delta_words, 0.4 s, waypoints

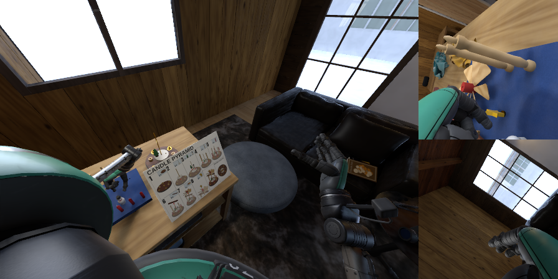R 304 301 297, -46 -16 87, 89 -10 45, 96, tips 15 -12 123, 21 106 124, 4 106 125, -13 107 122, -28 104 102. L -449 655 340, 2 90 -44, 100 -1 3, 19, tips 15 -23 124, 15 -71 126, 7 -43 74, -10 -40 66, -22 -40 59. Base. Head 22 43. Camera 766, 0 68 73, 100 0 0

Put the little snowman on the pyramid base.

R right 0 L left 3 down 29 near 23 tipnear 3 ccw 2 open 1t500500500i500500500m500500500r500499499l500500500 B500500500
